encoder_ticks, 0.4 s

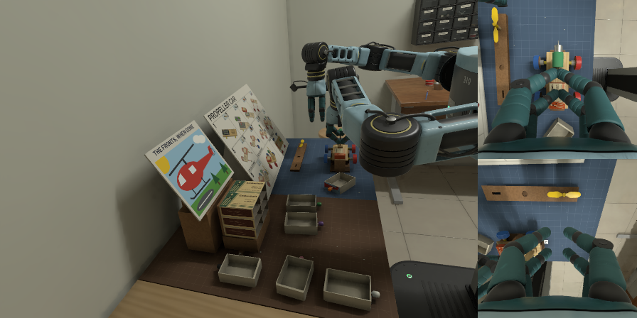R joints 99 39 -84 92 -82 101 -37, 493 -159 135, -1 1 -100, 2 -100 -1, 17, tips 19 -17 132, 19 17 131, -19 16 131, -19 -17 131. L joints 84 26 -75 107 -88 79 -100, 413 -46 99, 0 -42 -91, -100 0 0, 0, tips 18 5 130, 19 -6 131, -19 -3 130, -19 7 130. Torso joints 565. Base. Camera 407 847 450, 35 -84 -41, -94 -32 -14
3173,2493,1098,3099,1120,3203,1630,17,19,-17,132,19,17,131,-19,16,131,-19,-17,131,3002,2347,1191,3263,1050,2942,908,0,18,5,130,19,-6,131,-19,-3,130,-19,7,130,565,0,0,2048

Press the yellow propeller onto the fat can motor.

3095,2644,1147,3212,1044,2968,1106,17,19,-18,131,19,16,131,-19,17,131,-19,-17,131,3003,2347,1192,3262,1050,2942,908,0,18,3,129,19,-2,129,-19,0,129,-19,4,129,564,0,0,2048
